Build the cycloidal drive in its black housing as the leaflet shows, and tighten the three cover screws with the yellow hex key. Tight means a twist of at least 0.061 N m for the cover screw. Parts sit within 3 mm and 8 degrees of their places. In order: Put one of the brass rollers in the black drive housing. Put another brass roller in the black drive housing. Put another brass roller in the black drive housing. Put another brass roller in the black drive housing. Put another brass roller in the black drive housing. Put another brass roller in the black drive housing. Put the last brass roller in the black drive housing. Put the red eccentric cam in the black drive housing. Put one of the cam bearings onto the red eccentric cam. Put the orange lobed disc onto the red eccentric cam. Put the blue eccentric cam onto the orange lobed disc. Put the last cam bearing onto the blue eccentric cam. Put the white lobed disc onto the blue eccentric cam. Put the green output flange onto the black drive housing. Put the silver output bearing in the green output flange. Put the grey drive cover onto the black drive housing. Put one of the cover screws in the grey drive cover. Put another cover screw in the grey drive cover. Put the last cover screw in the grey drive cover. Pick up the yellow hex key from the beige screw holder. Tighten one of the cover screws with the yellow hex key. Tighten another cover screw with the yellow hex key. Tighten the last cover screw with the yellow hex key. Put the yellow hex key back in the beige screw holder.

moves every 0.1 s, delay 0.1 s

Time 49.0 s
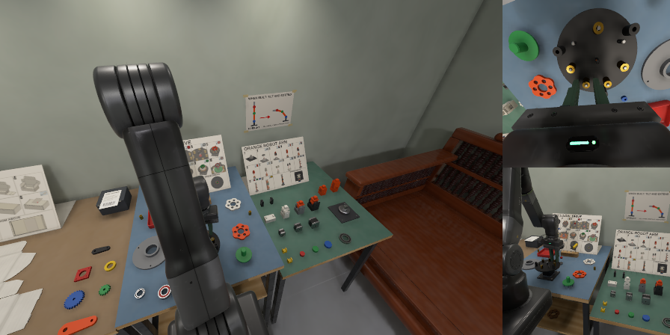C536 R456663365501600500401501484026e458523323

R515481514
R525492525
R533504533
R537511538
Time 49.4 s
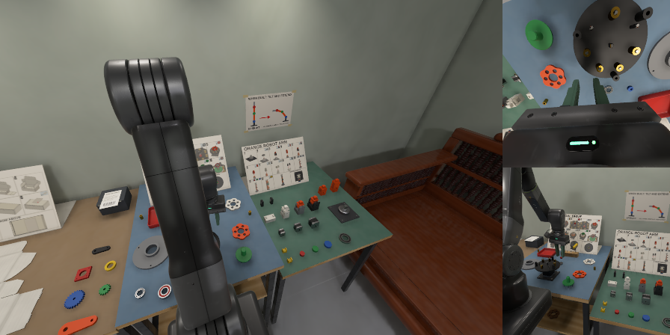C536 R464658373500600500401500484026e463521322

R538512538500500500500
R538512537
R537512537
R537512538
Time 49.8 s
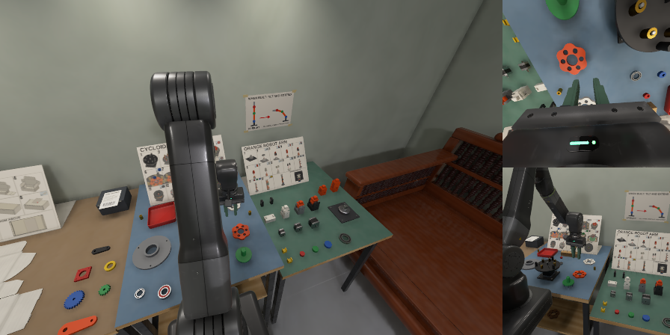C536 R480663389500600500401500484026e470527336

R536512537
R532516532
R526520526
R516519515
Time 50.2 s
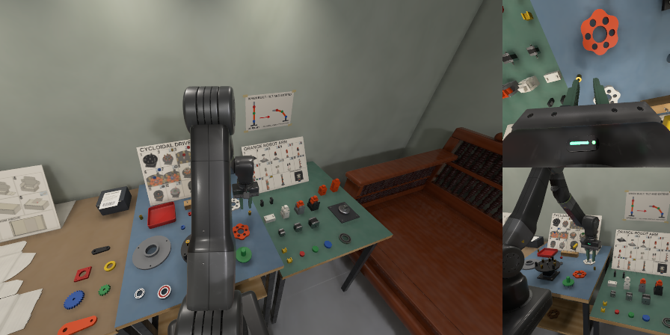C536 R495670404500600499401500484026e478536349

R507514506
R501507501
hold
R499500499
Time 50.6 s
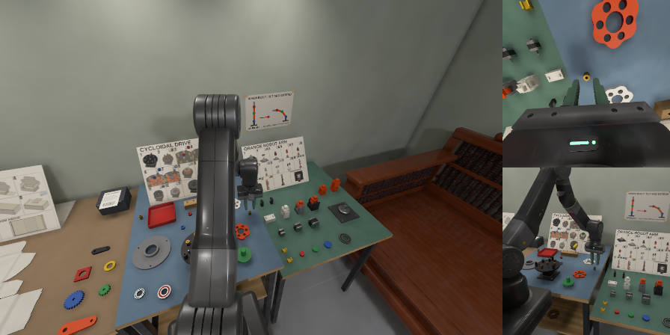C536 R498675407500600500401500484026e481542355

hold
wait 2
R499499498
R499498498
hold
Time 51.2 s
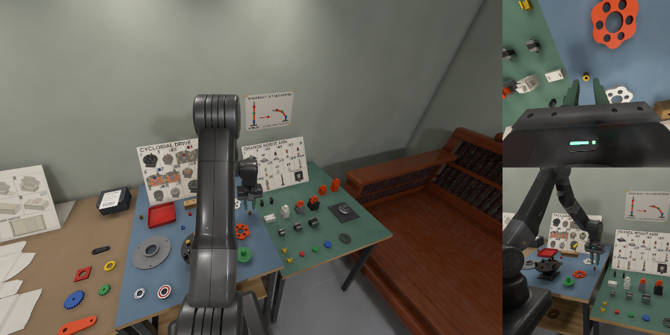C536 R498675407500600500401500484026e480542355

hold
hold
R500506498
R500512498
R500516498
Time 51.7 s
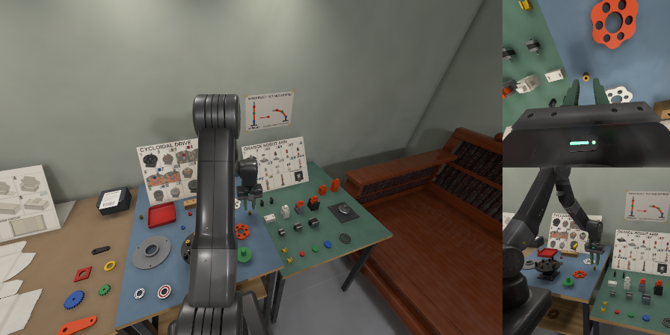C536 R498676407500600500401500484026e480542356

R500515498
R500511499
R500507499
R500503499
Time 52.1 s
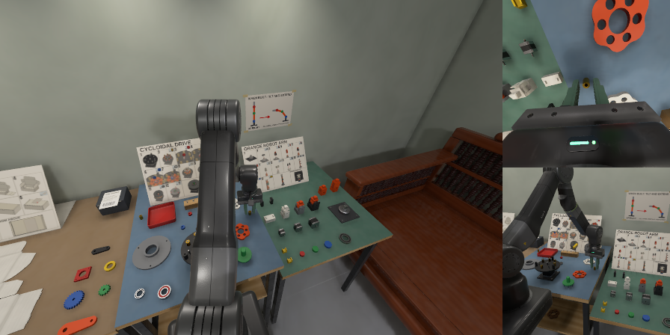C536 R498682407500600500401500484026e480546359

hold
hold
R499499499500500501474
hold
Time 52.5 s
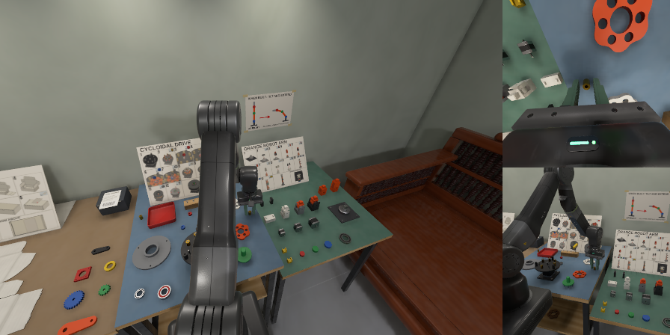C536 R498683407500600500401500484026e481547360

hold
hold
hold
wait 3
R499492498
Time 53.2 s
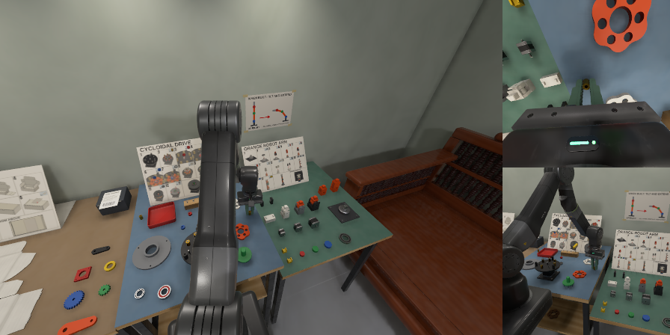C536 R498683407499600500401499484013e481547360

R498484496500501500500
R492476486500504500500
R485473475500507500500
R478474465500510500500
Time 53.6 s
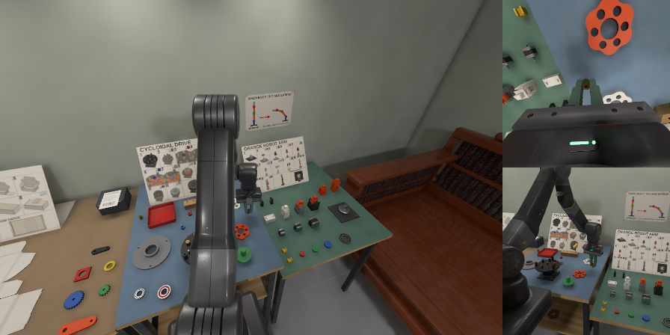C536 R495676403499600500401499488013e480542355

R475478459500512500500
R474481457500512500500
R474482456500512500500
R474482456499513500500
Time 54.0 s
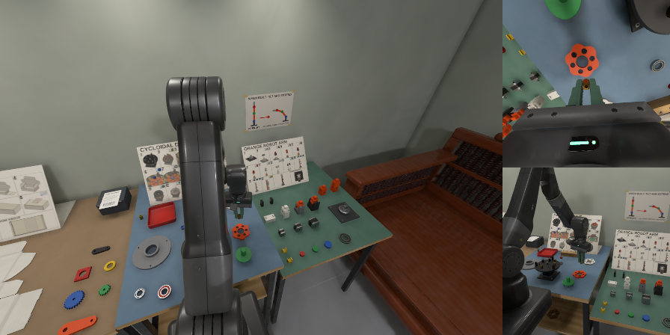C536 R485667386500600501400500506013e474530341

R474481456499513501500
R474481457500512501500
R474482457500512501500
R474483456499513500500
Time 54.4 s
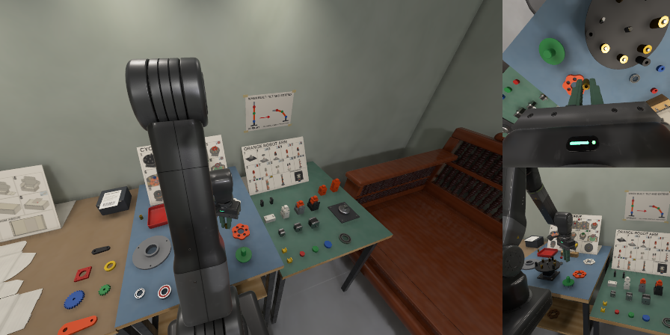C536 R473659368500600501403499524013e469521324

R474484458499512500500
R478491463500510501500
R483500471500509501500
R489508483
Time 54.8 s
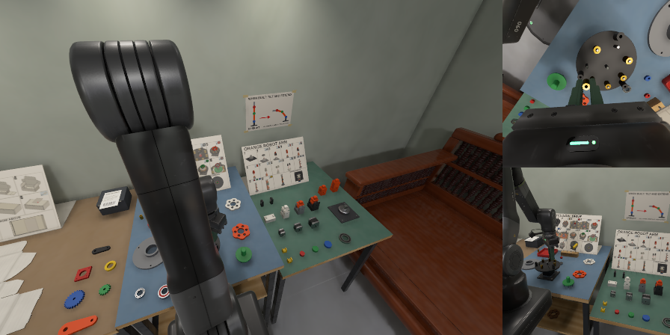C536 R463654351500600501409499540013e467515306

R495511493499502501500
R499507498
R500502499
hold
